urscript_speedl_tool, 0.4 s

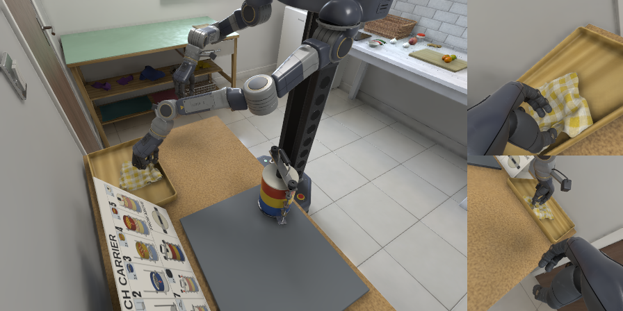R -193 557 968, 0 100 0, -57 0 -82, 29, tips 15 25 124, 23 69 125, 7 69 126, -10 41 66, -21 39 60. L -303 655 641, 0 100 0, 87 0 50, 26, tips 15 -26 124, 23 -67 125, 6 -67 125, -10 -40 65, -22 -39 60. Base. Camera 707, 1 69 72, 100 -2 0

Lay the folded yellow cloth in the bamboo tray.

speedl(in_tool([0.000, 0.000, 0.000, 0.00, 0.00, 0.00]), a=5) # right
rq_move(177) # right
set_thumb([0.000, 0.000, 0.000]) # right
set_index([0.000, 0.000, 0.000]) # right
set_middle([0.000, 0.000, 0.000]) # right
set_ring([0.000, 0.000, 0.000]) # right
set_little([0.000, 0.000, 0.000]) # right
speedl(in_tool([-0.060, 0.104, -0.116, -0.01, -0.02, 0.11]), a=5) # left
rq_move(187) # left
set_thumb([0.000, 0.000, 0.000]) # left
set_index([0.000, 0.000, 0.000]) # left
set_middle([0.000, 0.000, 0.000]) # left
set_ring([0.000, 0.000, 0.000]) # left
set_little([0.000, 0.000, 0.000]) # left
set_base([0.000, 0.000, 0.000])
